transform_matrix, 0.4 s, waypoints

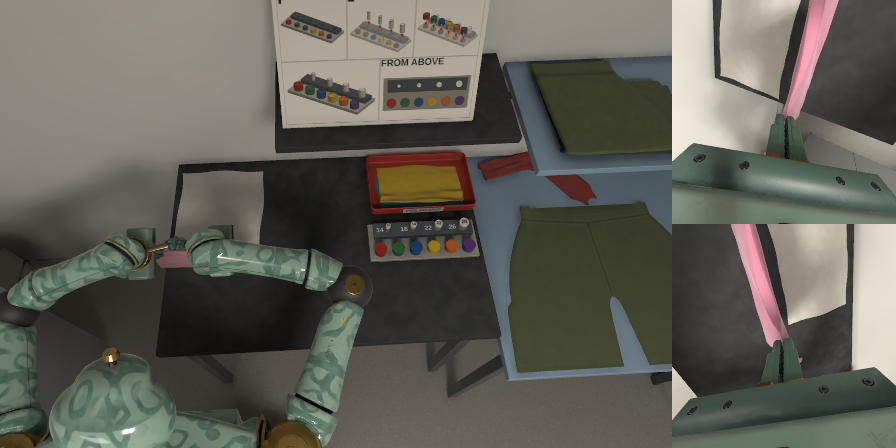R 571 -89 186, 44 0 -90, 90 -1 44, 3. L 572 85 186, 43 0 -90, -90 1 -43, 2. Base. Camera 100 -313 1197, 46 -3 -89, -6 -100 0
right matrix: 0.007 0.899 0.438 0.571 1.000 -0.006 -0.005 -0.089 -0.002 0.438 -0.899 0.186; gripper: 0.003
left matrix: -0.010 -0.902 0.432 0.572 -1.000 0.009 -0.004 0.085 0.000 -0.432 -0.902 0.186; gripper: 0.002
base: 0.000 0.000 0.000

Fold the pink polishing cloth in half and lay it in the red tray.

right matrix: 0.008 0.756 0.654 0.607 1.000 -0.006 -0.005 -0.090 0.000 0.654 -0.756 0.189; gripper: 0.000
left matrix: -0.006 -0.760 0.649 0.609 -1.000 0.002 -0.008 0.083 0.005 -0.649 -0.760 0.189; gripper: 0.004
